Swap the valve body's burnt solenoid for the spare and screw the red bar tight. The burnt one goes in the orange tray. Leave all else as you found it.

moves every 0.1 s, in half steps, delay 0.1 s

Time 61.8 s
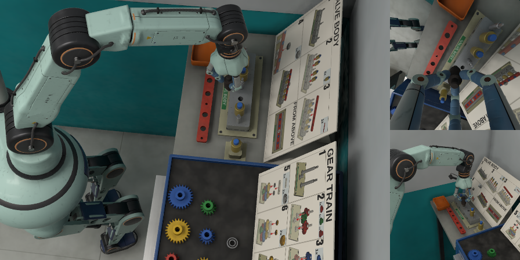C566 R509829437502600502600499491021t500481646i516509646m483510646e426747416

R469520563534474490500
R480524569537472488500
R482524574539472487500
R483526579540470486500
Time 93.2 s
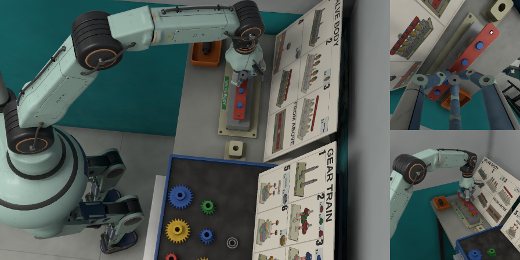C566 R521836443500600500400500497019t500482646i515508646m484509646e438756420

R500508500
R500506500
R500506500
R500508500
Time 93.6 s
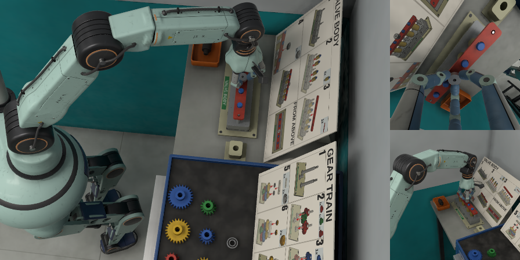C566 R521837443500600500400500497019t500482646i515508646m484509646e438756420

R500508500
hold
hold
R502504499501546502500
R500504500501592502500
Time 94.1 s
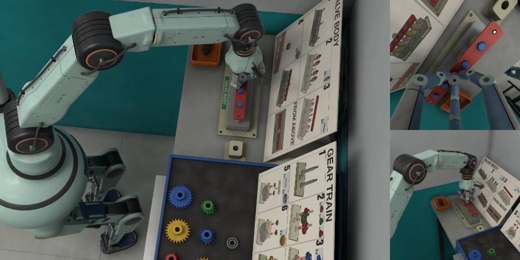C566 R521838443500600500400500497019t500482646i515508646m484509646e438757420

R500504500500608500500
R502504499500610500500
R502504499500610500500
R502504499500610500500
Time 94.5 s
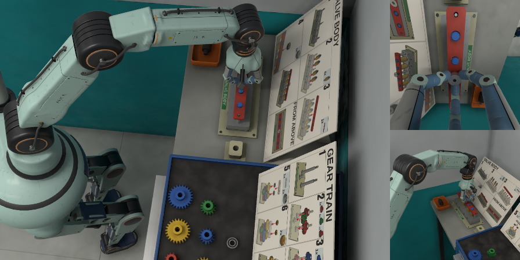C566 R521838443500600500425500566019t500482645i515508646m485510646e438757420

R501502497500612500500
R501502497500610500500
R501504497500610500500
R501504497500610500500
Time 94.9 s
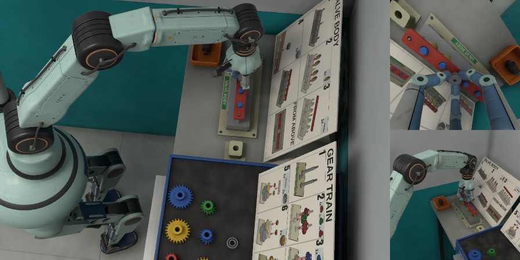C566 R521838443500600500498500600019t500482645i515508646m485510646e438757420

R501502497502612499500i483492491m515489492
R501502497502612499500
R501504497501610502500
R501504497501612502500
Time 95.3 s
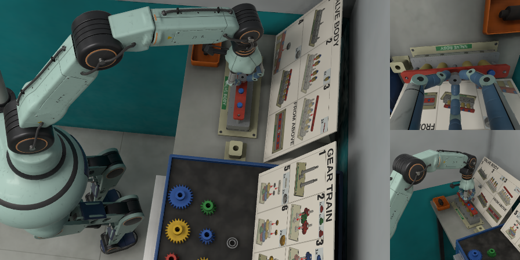C566 R521838443501600500572499569019t500482645i515509646m485510646e438756420

R501502497500612500500
R499502498500610500500
R499502498500610500500
R499502498500612500500
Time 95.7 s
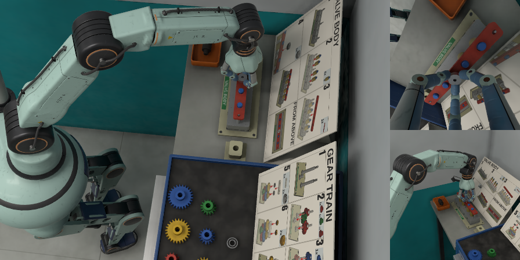C566 R521838443501600500600499493019t500482645i515508646m485509646e438757420

R499502498500612500500
R499502498500610500500
R499502498500610500500
R499502498502612499500
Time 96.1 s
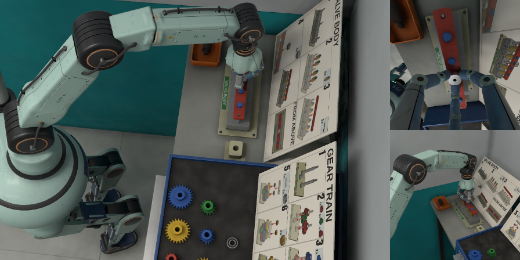C566 R521838443500600499562499422019t500482645i515508646m485509646e438757420

R499502498502610499500
R499502498501610502500
R499502498501610502500
R499502498500610500500
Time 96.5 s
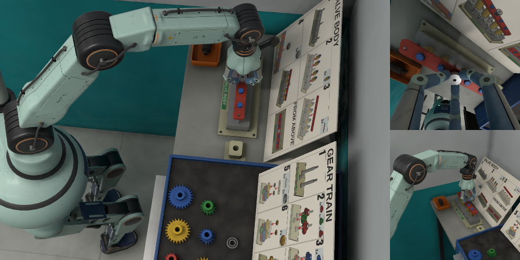C566 R521838443500600500484500401019t500482645i515508646m485509646e439757420

R500502500500612500500
R500502500500604500500
R500502500500564500500
R500502500500522500500
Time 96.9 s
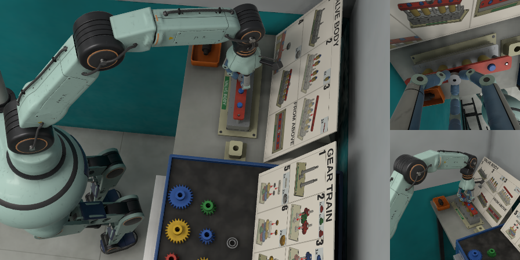C566 R521838443500600500417500444019t500481646i515508646m484509646e439757420

R500502500500504500500
hold
Rt500509497i487494494m511492494
Rt500503499i495498498m504497498
Rt500499500i501501500m499501500
Rt500497500i503502500m498502500
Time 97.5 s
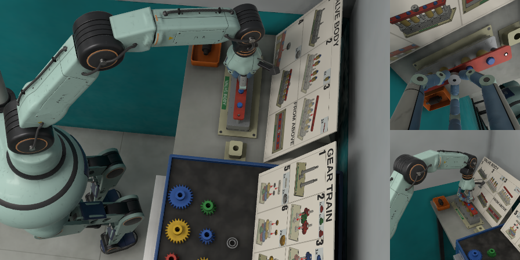C566 R521838443500600500412500453021t500481646i515508646m484509647e439757420

Rt500497500i503502500m497502500
Rm498501500
Rt500500499i503502500m498501500
Rt500499500m498501500
R500500500500492500500
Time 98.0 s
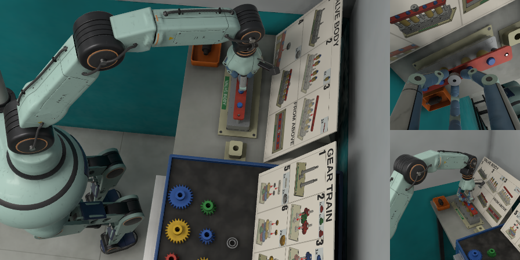C566 R521839443500600500412500453028t500478646i519511646m481511647e439757420

R500500500500454500500
R500498500500414500500
R500498500500394500500
R500500500500392500500
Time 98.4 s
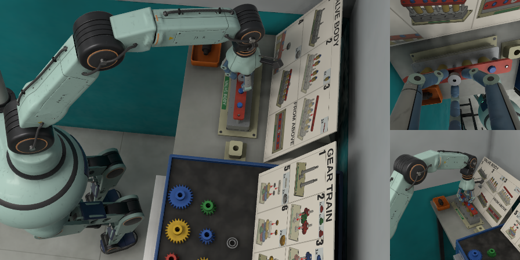C566 R521839443500600500433500426031t500477646i520512646m479512647e439757420

R500500500500390500500
R500500500500388500500
R500500500500390500500t500499501
R500500500500392500500
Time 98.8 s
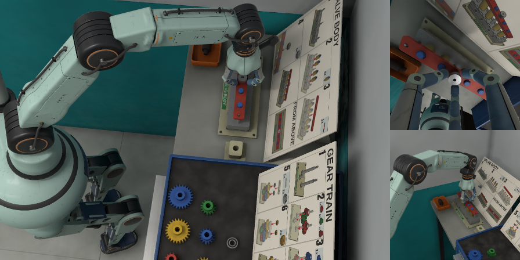C566 R521838443500600500510500401031t500477646i520512646m479512647e438757420

R500498500500392500500
R500498500500390500500
R500500500500390500500
R500500500500390500500
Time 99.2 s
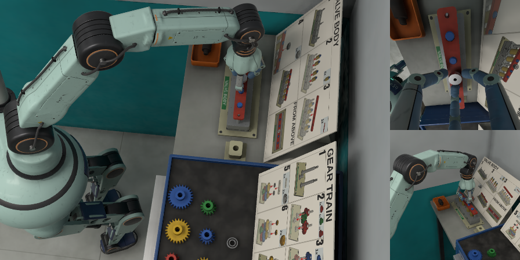C566 R521838443500600500580500440031t500476647i520512646m479512647e438757420

R500500500500390500500
R500500500500392500500
R500500500500392500500
R500500500500390500500
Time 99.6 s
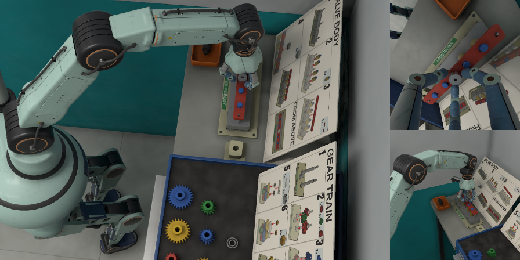C566 R521838443500600500598500519031t500476647i520512646m479512647e438757420

R500500500499390498500
R500500500497390499500
R499500503498390501500
R501500502500390500500
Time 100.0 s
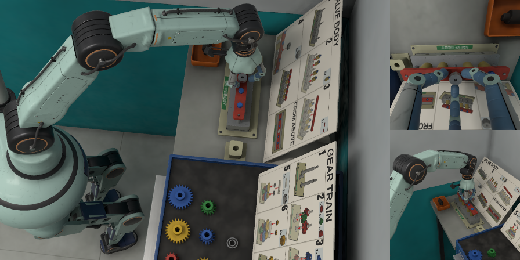C566 R521838443501600500552500585031t500476647i520512646m479512647e438756420

R500500500500392500500
R499498498500390500500
R500500500500390500500
R500500500500392500500
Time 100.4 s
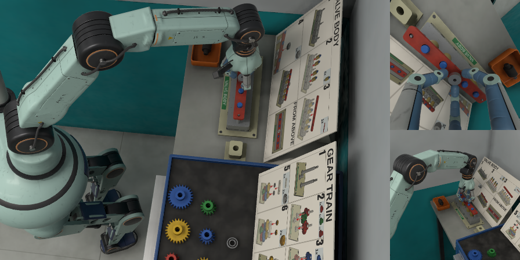C566 R521838443500600501471499596031t500476647i520512646m479512647e438757420

R500500500500392500500
R500498500499392498500
R500500500499392498500
R498500501500398500500
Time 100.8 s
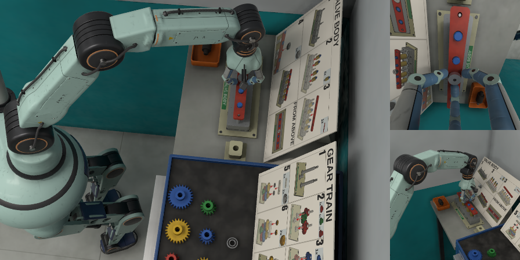C566 R521838443500600500410500544031t500476647i520512646m479512647e438757420

R500500500500436500500
R500500500500478500500
R500500500
hold
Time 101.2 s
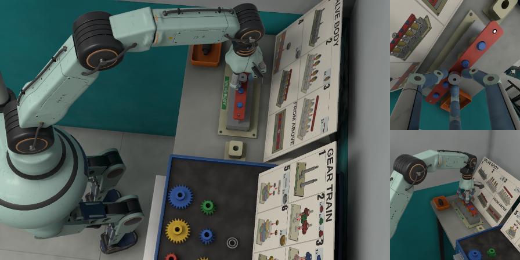C566 R520838443500600500400500496031t500476647i520512646m479512647e438757420

Rt500506500i496498500m504498500
hold
Rt500506500i496498500m504498500
Rt500501499i496498500m504497500
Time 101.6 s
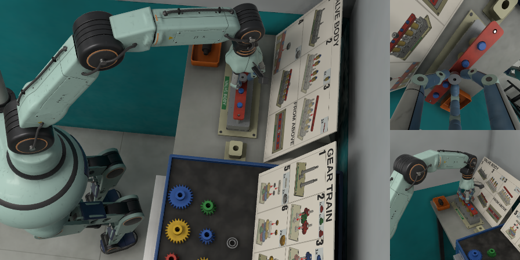C566 R521838443500600500400500496024t500480647i517510646m482510647e438757420

Ri496497500m504497500
Rt500504499i498498499m503498499
Rt500510496i492495495m508496495
Rt500515494i486492492m514493492
R500500500500508500500t500516493i484491491m516491491
R500500500500546500500
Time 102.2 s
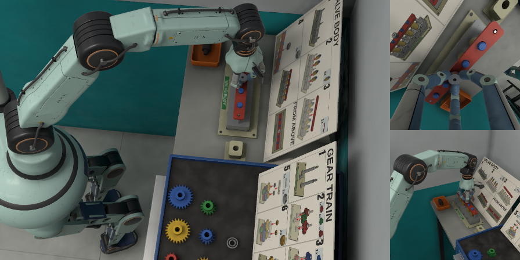C566 R521838443500600500400500497020t500482647i515509646m485509646e438757420

R500500500500588500500
R498498501500606500500t500514494
R498498501500610500500
R500500500500610500500
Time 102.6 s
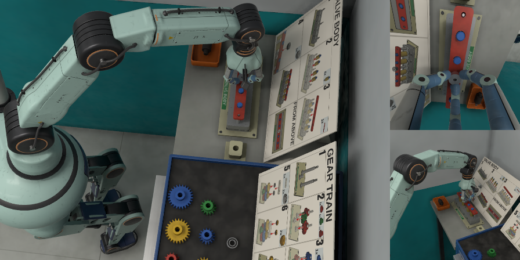C566 R521838443500600500419500558020t500482647i516509646m485509646e438757420

R500500500500608500500
R498500501501608502500
R498500501501610502500
R500500500500612500500
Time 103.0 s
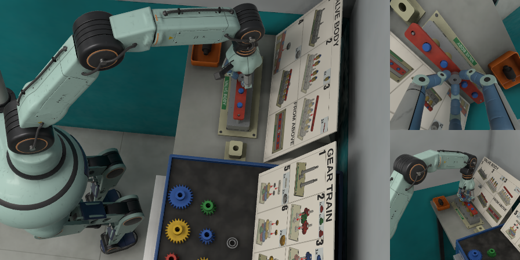C566 R521838443500600500488500599019t500482647i516509646m485510646e438757420

R498500501500610500500m514489491
R498500501500610500500
R500500500500610500500
R500500500500608500500
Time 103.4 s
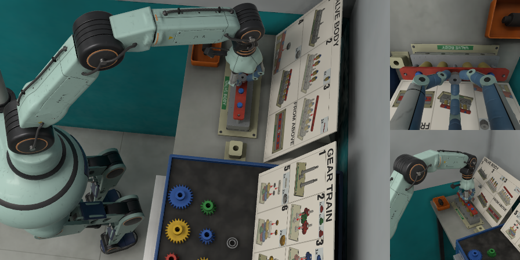C566 R521838443500600500566500575019t500482647i515509646m485509646e438757420

R500500500502610499500
R500500500502612499500
R498500501500610500500
R500500500501608502500
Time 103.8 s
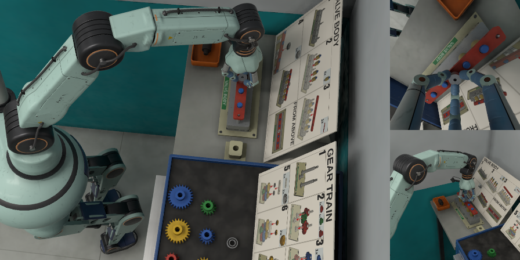C566 R521838443500600500600500502019t500482647i515509646m485509646e438757420

R500500500500608500500
R500500500500610500500
R500500500500610500500
R500500500500610500500
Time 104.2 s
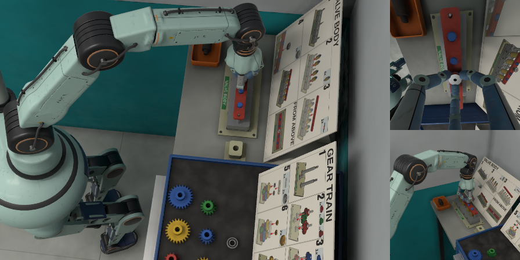C566 R521838443499600500569500428019t500483647i515509646m485509646e439757420

R500500500500610500500
R500500500500610500500
R498500501499608498500
R498500501499610498500
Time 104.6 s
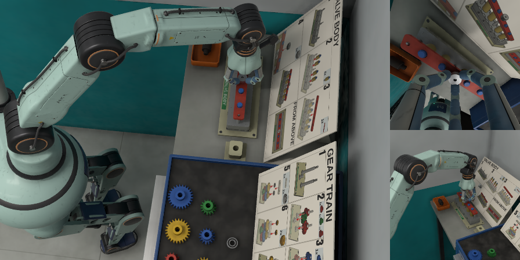C566 R521838443499600500493500400019t500483647i515509646m485509646e439757420

R499500498500612500500
R499500498500610500500
R500500500500602500500
R498500501500564500500
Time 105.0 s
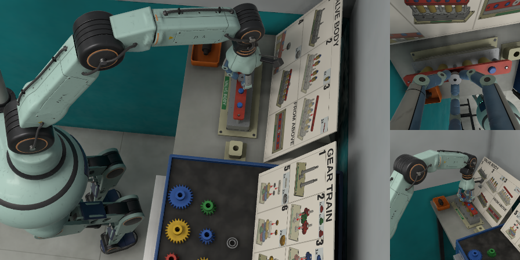C566 R521838443500600500422500438019t500482647i516509646m485509646e438757420

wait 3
Rt500507497i491496496m507495496
Rt500501500i499500500m501500500
Rt500498500i502501500m498501500
R500500500t500496500i503502500m496502500
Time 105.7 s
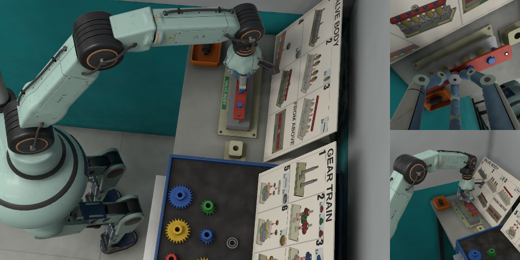C566 R521838443500600500412500453021t500481647i516509646m484509646e438757420

Rt500496500i504502500m496502500
Rt500497500i503502500
Rt500498499i501501500
hold
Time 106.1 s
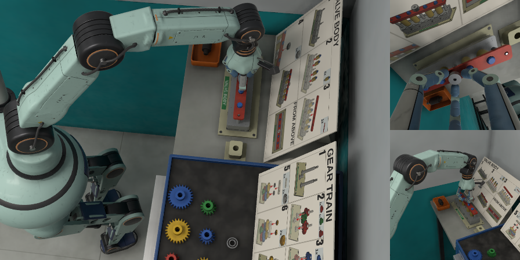C566 R521838443500600500412500453030t500477647i520511647m481511646e438757420

R500500500500478500500
R500500500500436500500i501500500
R500500500500408500500m499500500
R500500500500398500500
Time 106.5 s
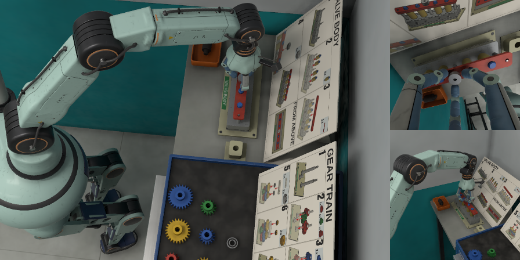C566 R521838443500600500424500435031t500476646i520512647m480512646e438757420

R500500500500398500500
R500500500500398500500
R500498500500400500500
R500498500500398500500
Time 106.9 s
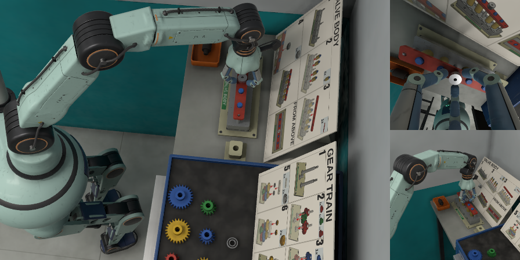C566 R521838443500600500491500400032t500476646i521512647m479512646e438757420

R500500500500398500500
R500500500500398500500
R500500500500396500500
R500500500500398500500
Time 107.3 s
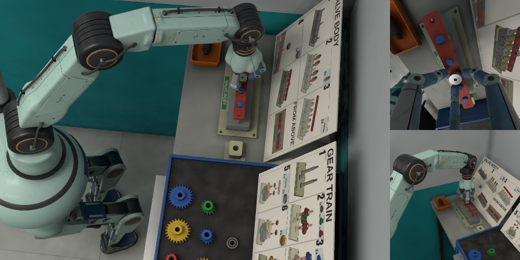C566 R521838443500600500564500423032t500476646i521512647m479512646e438757420

R500500500500398500500
R500500500500398500500
R500500500500398500500
R500500500498398501500
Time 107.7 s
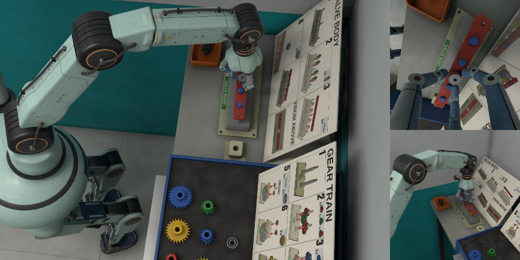C566 R521838443500600500599500490032t500476646i521512647m479512646e438757420

R500500500498398501500
R500500500500396500500
R500500500500398500500
R500500500500398500500
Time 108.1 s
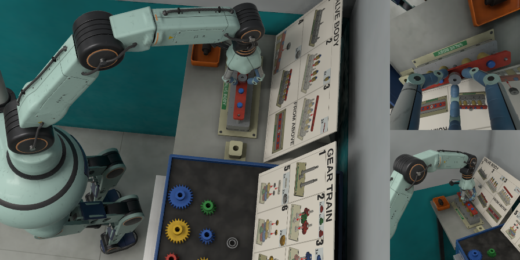C566 R521838443500600500578500563032t500476646i521512647m479512646e438757420

R500500500500398500500
R500500500500398500500
R500500500500398500500
R500500500500398500500
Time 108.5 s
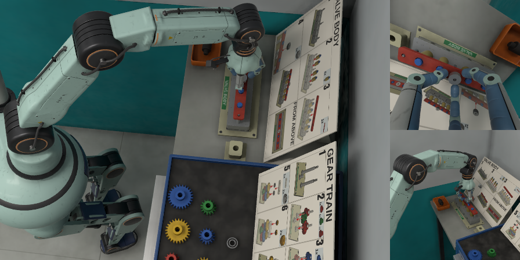C566 R521838443500600500511500599032t500476646i521512647m479512646e438757420

R500500500499398498500
R500500500499398498500
R500498500500398500500
R500500500500398500500
